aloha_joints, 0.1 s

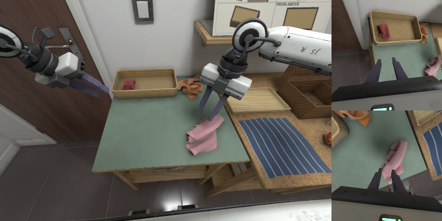R joints 94 50 -89 108 -78 88 -81, 419 -179 915, -8 16 -98, -65 -75 -7, 35. L joints 94 60 -88 104 -85 65 -137, 535 214 950, 33 -37 -87, -6 -93 37, 40. Torso joints 311. Base. Head -5 50. Camera 147 -7 1276, 64 -6 -77, -9 -100 0
[1.639, 1.053, -1.532, 1.814, -1.477, 1.143, -2.382, 0.31, 1.644, 0.865, -1.554, 1.886, -1.355, 1.531, -1.408, 0.27, 0.311, 0.000, 0.000, 0.000, -0.088, 0.874]

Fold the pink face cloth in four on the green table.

[1.694, 1.052, -1.593, 1.814, -1.453, 1.123, -2.385, 0.31, 1.681, 0.785, -1.623, 1.865, -1.290, 1.556, -1.002, 0.27, 0.308, 0.000, 0.000, 0.000, -0.088, 0.873]
